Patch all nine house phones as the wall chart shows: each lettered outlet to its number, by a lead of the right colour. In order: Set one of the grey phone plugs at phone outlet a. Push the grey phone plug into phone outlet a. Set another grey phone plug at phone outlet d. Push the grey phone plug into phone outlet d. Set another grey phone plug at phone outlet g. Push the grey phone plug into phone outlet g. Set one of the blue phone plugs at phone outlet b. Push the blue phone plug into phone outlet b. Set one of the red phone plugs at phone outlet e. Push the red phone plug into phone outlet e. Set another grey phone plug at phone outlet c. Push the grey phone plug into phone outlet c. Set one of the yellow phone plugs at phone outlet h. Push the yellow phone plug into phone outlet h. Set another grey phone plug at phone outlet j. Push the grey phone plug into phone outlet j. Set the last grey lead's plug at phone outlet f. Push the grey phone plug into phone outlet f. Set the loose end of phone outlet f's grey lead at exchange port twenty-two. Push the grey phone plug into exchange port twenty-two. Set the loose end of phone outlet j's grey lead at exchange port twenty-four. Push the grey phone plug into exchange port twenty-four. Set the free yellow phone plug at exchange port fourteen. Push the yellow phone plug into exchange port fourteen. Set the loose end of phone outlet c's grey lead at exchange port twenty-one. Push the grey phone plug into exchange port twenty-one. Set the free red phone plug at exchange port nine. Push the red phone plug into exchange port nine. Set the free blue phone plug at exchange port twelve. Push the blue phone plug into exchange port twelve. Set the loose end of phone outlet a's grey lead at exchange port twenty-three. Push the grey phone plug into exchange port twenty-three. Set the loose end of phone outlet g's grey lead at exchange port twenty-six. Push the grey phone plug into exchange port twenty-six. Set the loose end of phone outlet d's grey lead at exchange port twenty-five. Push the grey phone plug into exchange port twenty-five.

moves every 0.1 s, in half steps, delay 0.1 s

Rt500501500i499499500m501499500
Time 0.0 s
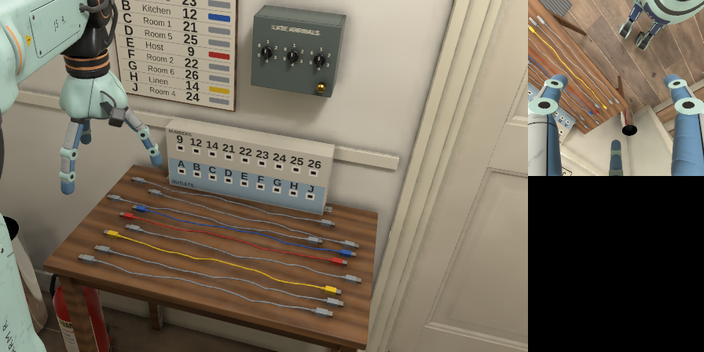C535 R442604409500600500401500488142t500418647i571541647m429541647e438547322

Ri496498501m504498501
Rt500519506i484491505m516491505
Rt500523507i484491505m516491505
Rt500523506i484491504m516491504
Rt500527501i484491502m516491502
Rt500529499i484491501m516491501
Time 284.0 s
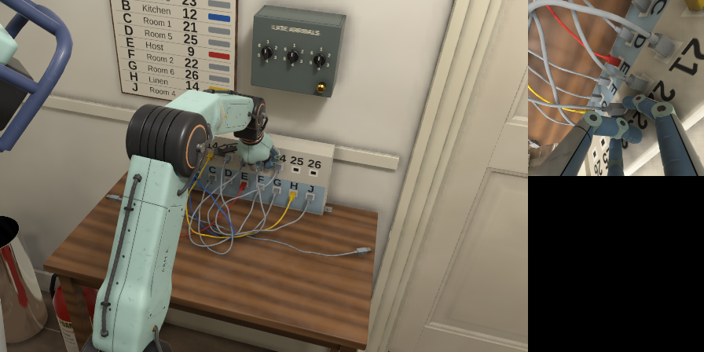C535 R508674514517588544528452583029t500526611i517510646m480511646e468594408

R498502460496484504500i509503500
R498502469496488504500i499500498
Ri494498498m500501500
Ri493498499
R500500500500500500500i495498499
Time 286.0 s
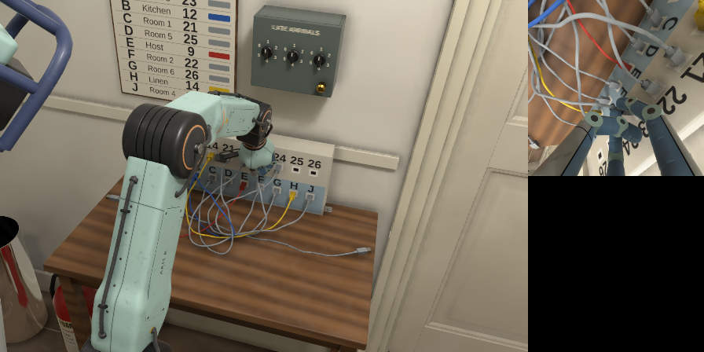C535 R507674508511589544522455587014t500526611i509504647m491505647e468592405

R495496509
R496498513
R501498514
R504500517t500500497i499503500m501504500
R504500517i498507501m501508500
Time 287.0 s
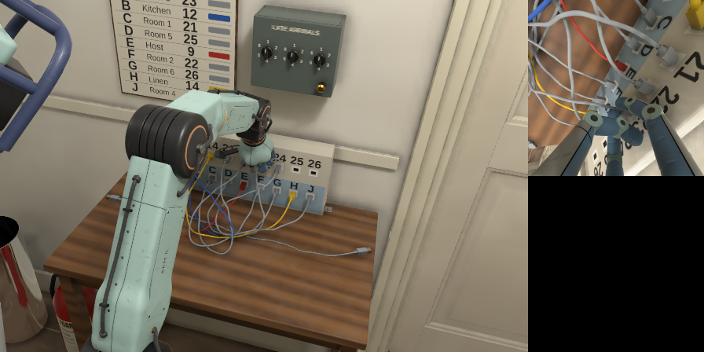C535 R507674511511590543522456587015t500526608i510503647m489502646e468593407

R502506510t500500502i498503499m502503501
R499504507i495504499m503505502
R499502501t500500498i493505498m504508502
R499500499i492508499m505511502
Ri490508498m505511501
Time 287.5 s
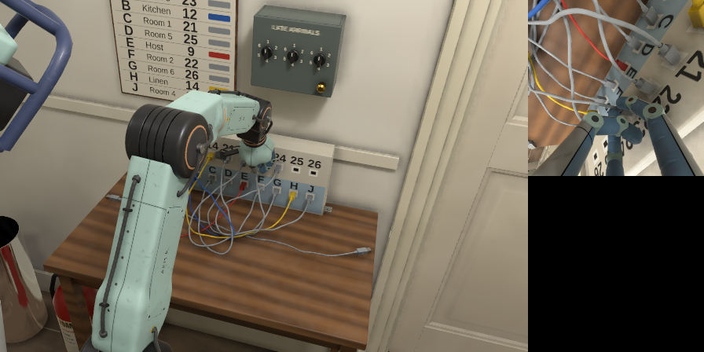C535 R507674511511589543522455587015t500526609i510504647m490503647e468593406

Ri489507497m506511499
hold
R502500507t500500501i507504500m493504500
Rt500500502i507503500m493503500
Ri507502499m493503499
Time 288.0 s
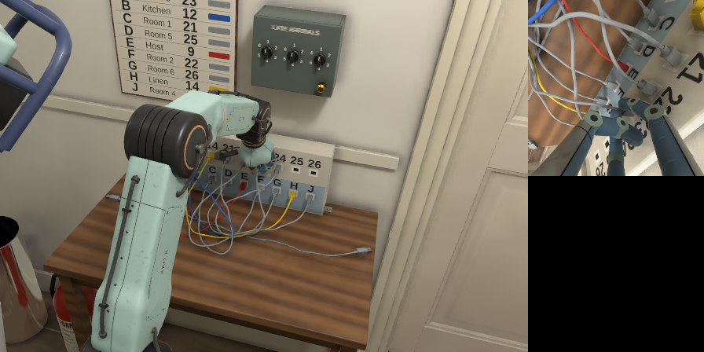C535 R507674510511589543522455587018t500526608i511507647m489506647e468593406

Rt500500502i507504499m494505499
Rt500500502i508505500m493505501
Rt500500502i505504501m495503501
hold
Rm500500499
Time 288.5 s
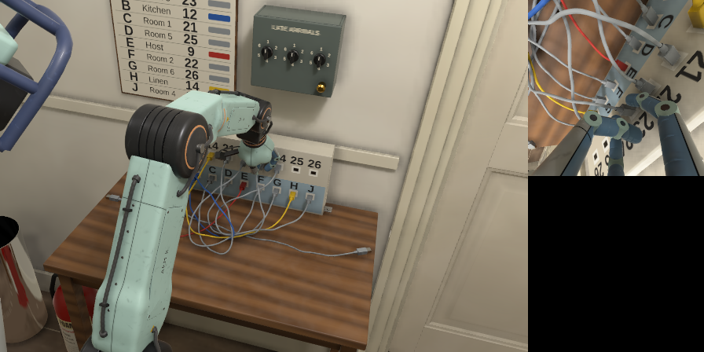C535 R507674511511589544522455587034t500526611i522513647m479512648e468593406

Ri499500500m500500499
hold
hold
R481484494500498500500
R460468488500494500500
R437462483500486500500
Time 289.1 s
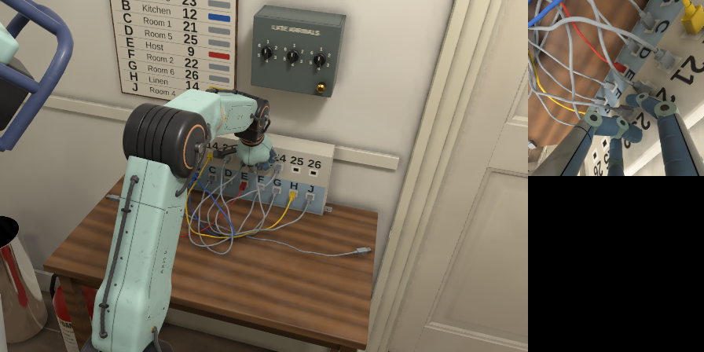C535 R504672510511589544521455587034t500526611i521513647m479512647e468592405

R421470486500474500500
R406484494500462500500
R397498498499456501500
R395506503499452501500
R401512505500450503500
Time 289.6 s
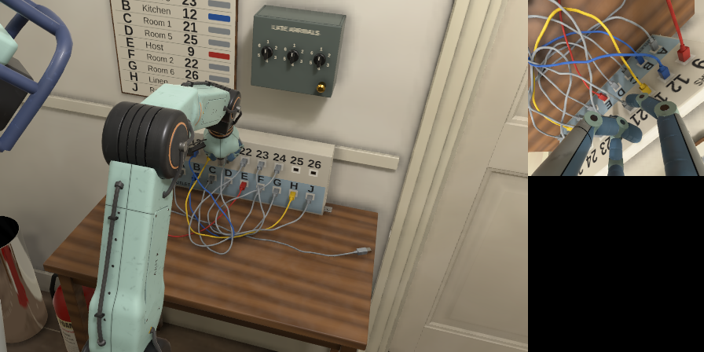C535 R477667508495589545489455589034t500526611i521513647m479512647e462588398

R405514506500450503500
R408514506500450500500
R410512508500448500500
R413514507500450503500
R414514509500452503500
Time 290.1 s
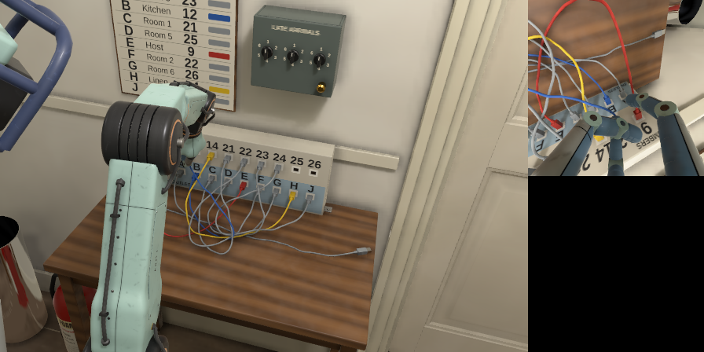C535 R453670510477589539453455576034t500526611i521513647m479512647e460589402

R411516509499450501500
R407522511500450500500
R409534512501452501500
R410550513500452503500
R416562513499454501500
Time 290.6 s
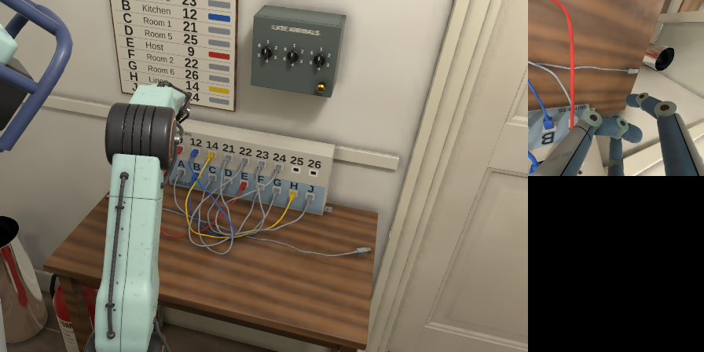C535 R428677512462589524424455547034t500526611i521513647m479512647e457595412

R427568512499460501500
R437566510501466501500
R449556508501478501500
R459546506501486501500
R478526504
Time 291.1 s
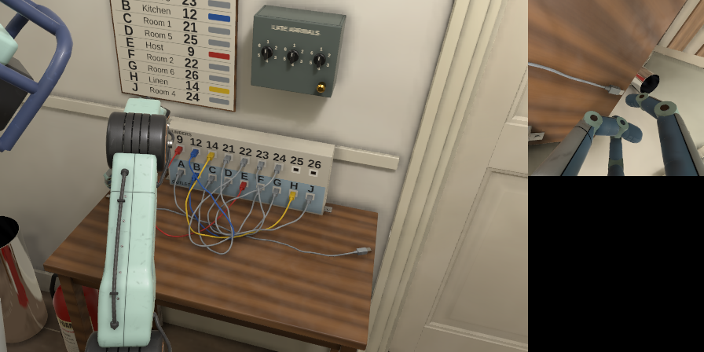C535 R410694515456589511413455522034t500526611i521513647m479512647e451607427

hold
hold
hold
R499526501
R497550503
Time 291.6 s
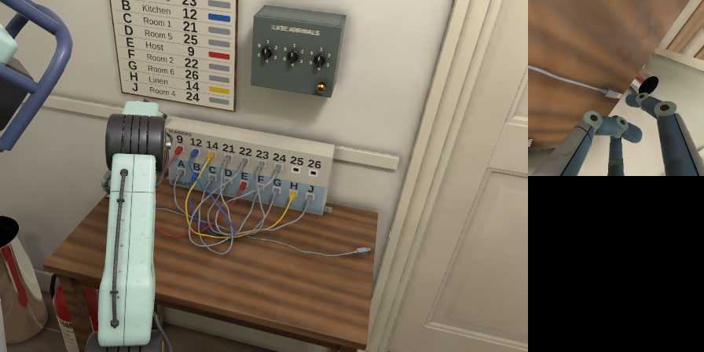C535 R409698515456589511413455520034t500526611i521513647m479512647e449609429

R500554503
R501542501
R501524499
hold
R500500500
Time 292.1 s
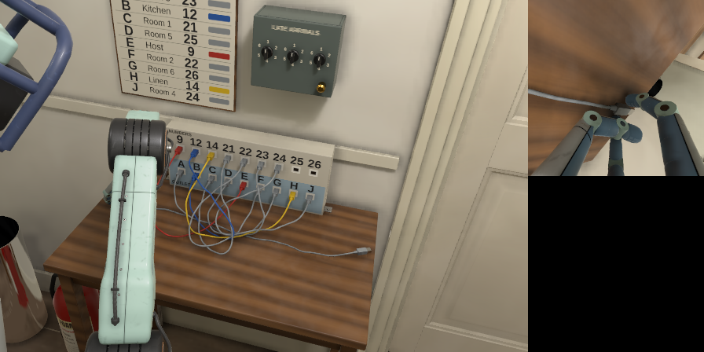C535 R409707516456589511413455521034t500526611i521513647m479512647e449613432

hold
Ri492495500m507496501
Ri487492495m514492494
Ri486491493m514492493
R500502500499500499500i487492492m514492492
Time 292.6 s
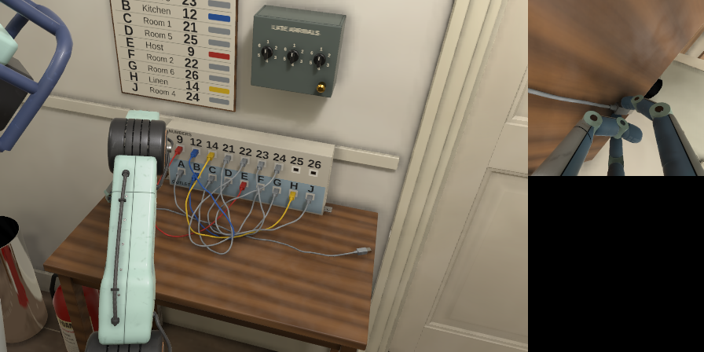C535 R409707516456589511413455521022t500526611i513507645m486507645e449613432

Ri486493492m514494492
Ri485496492m515496492
Rm515498492
Ri485498492
hold
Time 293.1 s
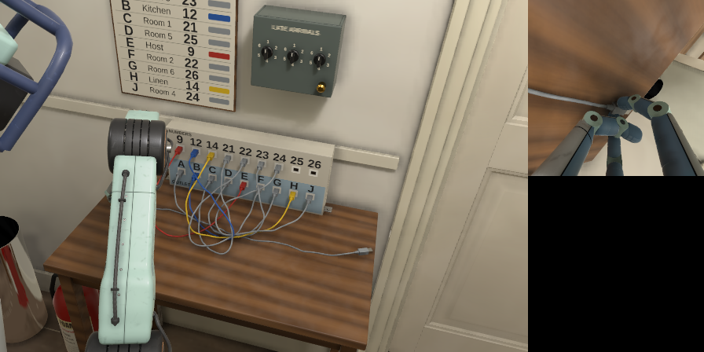C535 R409707516456589510413455521019t500526611i513504643m487503643e449613433

hold
hold
R500472500
R500440500
R500412500500502500500
R501400499500508500500
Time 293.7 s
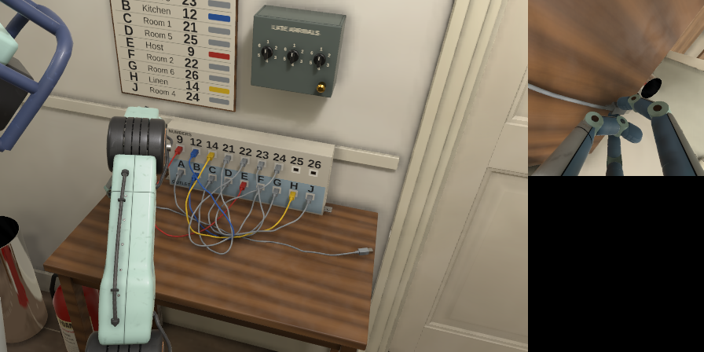C535 R409701516456589510413455521019t500526611i513503643m487503643e449611431

R512386495500516500500
R529380489501524501500
R564402480500530503500
R595432475499532501500
R613462476500536500500
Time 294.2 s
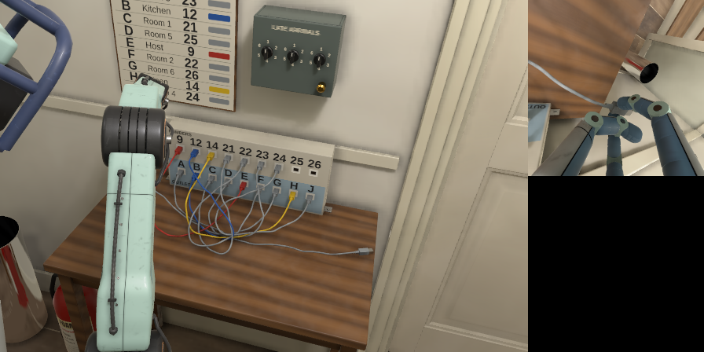C535 R416672513458589519419454536019t500526611i513503643m487503643e453598417

R622484475500538500500
R626494476500540500500
R626498476499542499500
R623500477499542499500
R622500478500544500500
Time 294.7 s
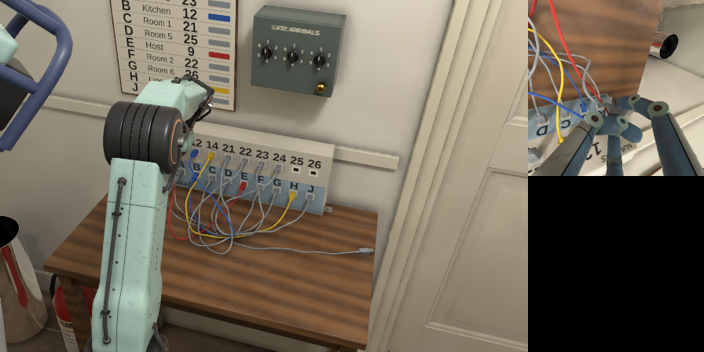C535 R449667507467588533437453562019t500526611i513504643m487503643e461590402

R622498478500544500500
R624498479499544499500
R622498481499544499500
R622500481501544499500
R622500481501542499500
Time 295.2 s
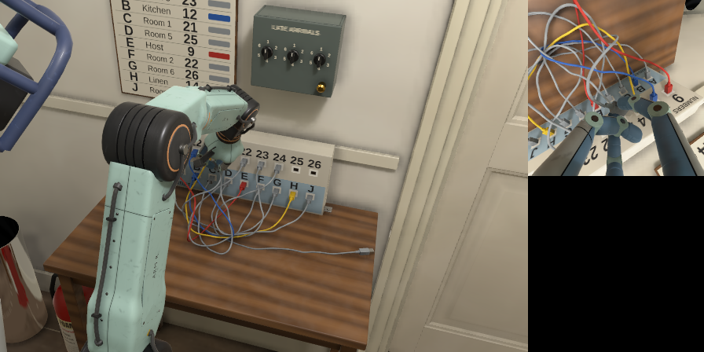C535 R483666501481588543468453582019t500526611i513504643m487503643e464587396

R622498484500542497500
R624498485499540499500
R621500485500536500500
R620500487501534499500
R613504491500530497500
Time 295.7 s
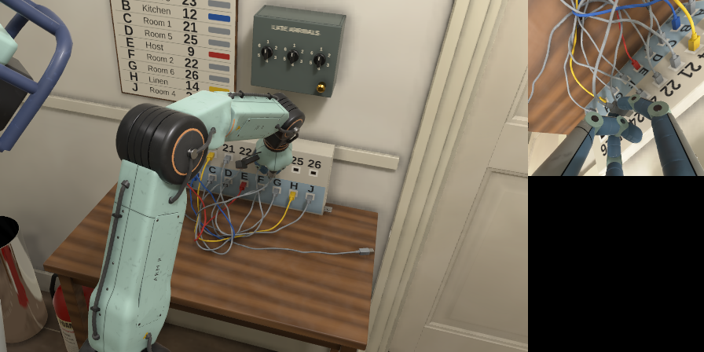C535 R517665495498588548501452588019t500526611i513504643m487503643e469589397

R595518505500524497500
R575530522500518497500
R547536532501512499500
R522536533501506499500
R505522521
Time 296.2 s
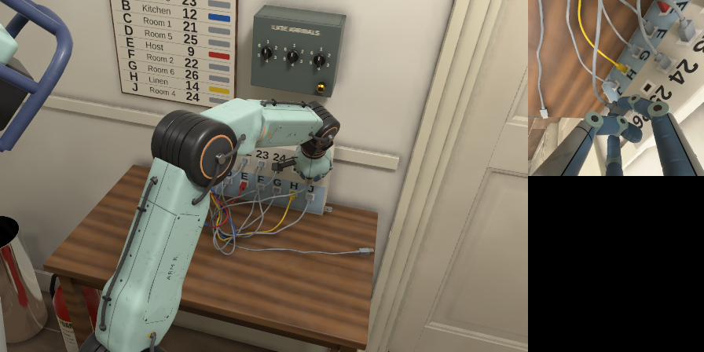C535 R541671498508588547518452586018t500526611i513504643m487503643e479595405

hold
R500500500
hold
R500500503497500500500
R502500507485496502500
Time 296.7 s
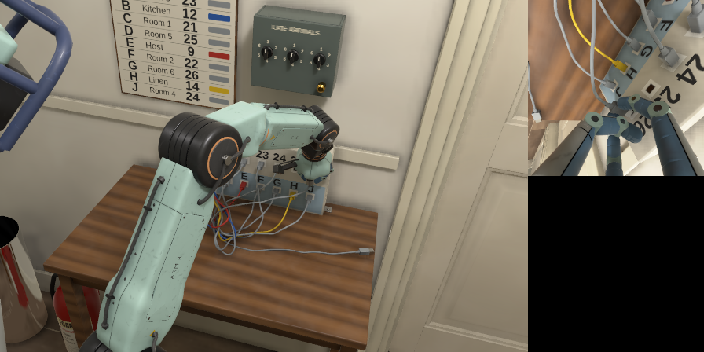C535 R542674501509588547519452586019t500526611i513504643m487503643e481597407

R502500510475492504500
R503502508480494504500
hold
hold
hold
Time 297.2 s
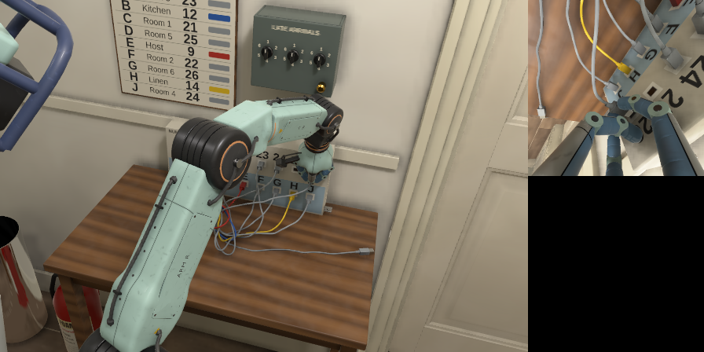C535 R542674502506593535517464592018t500526611i513504643m487503643e484602413

hold
hold
hold
R500500500499500499500
R500500503
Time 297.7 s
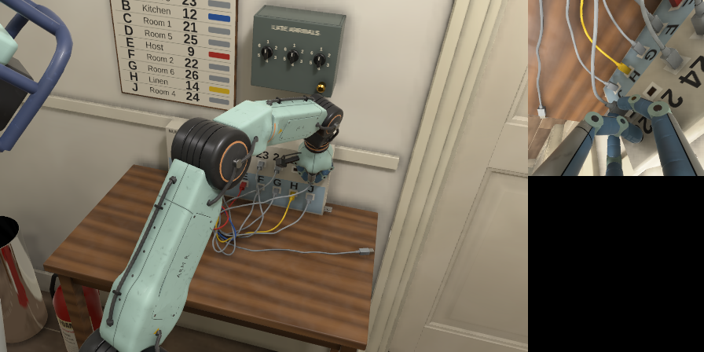C535 R542674502506593536517464592019t500526611i513504643m487503643e484602413

R502498504497498497500
R502498507
R502500510
R502500510
R503498511
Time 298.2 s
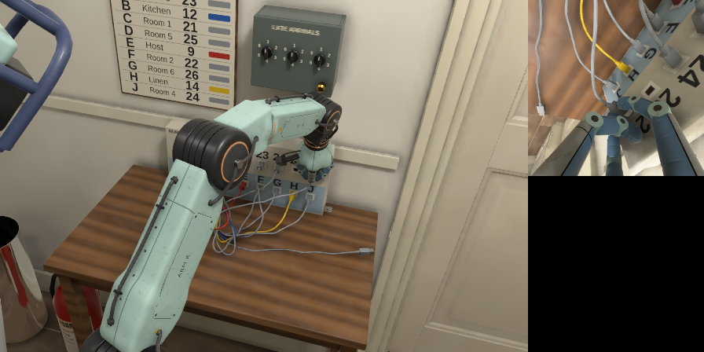C535 R542674503507594534515465593018t500526611i513503643m487502642e485603414

R505498512
R503500511
R502500507
R500500500t500499498
Rt500497499
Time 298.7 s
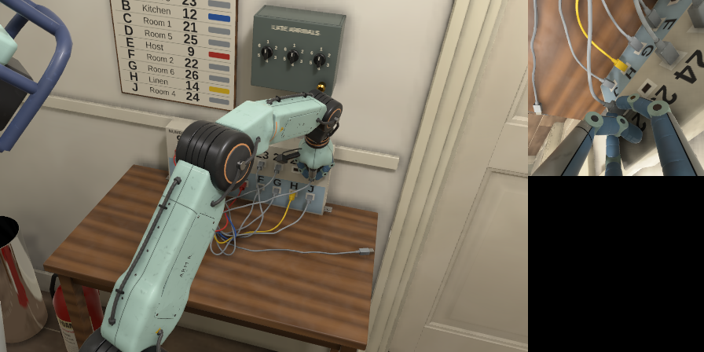C535 R543673505507594534515465593018t500526611i513502642m487500642e486604415

Rt500499498
hold
Rt500502501
Rt500501501
hold
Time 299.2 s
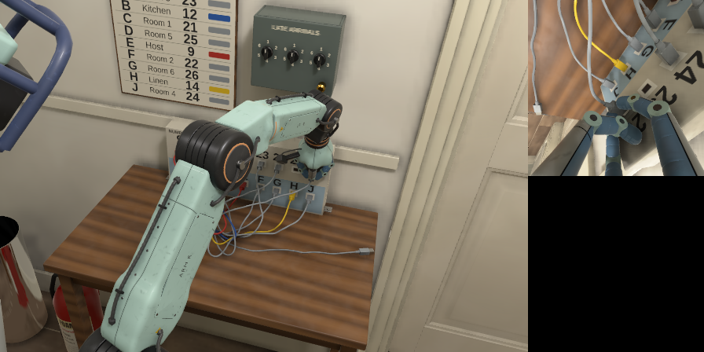C535 R542673505507594534515465593017t500525609i513502642m487500642e485604415

hold
hold
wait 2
Rt500500499i506504499m494504499
hold
Ri506504499m494504499
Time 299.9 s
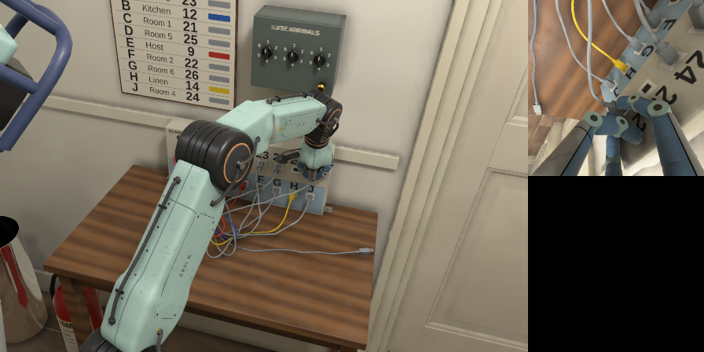C535 R542673505507594534515465593019t500525609i514502642m487501641e485604415

Rt500500501i506504498m494503498
Ri507505500m492505500
Rt500500498i503504503m496505504
Ri497502503m503503503
Ri496500503m510503502
